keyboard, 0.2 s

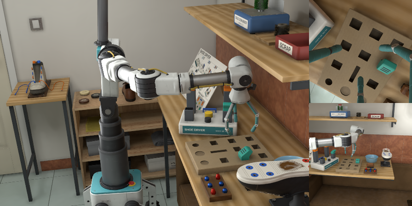R 324 758 1522, 6 98 19, 9 18 -98, 96, tips 0 -55 199, 47 27 199, -47 27 199. Base. Camera 888, -2 38 92, 100 5 0

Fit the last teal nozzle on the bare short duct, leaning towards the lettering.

> d5 f20 s41 k10 q1 j1
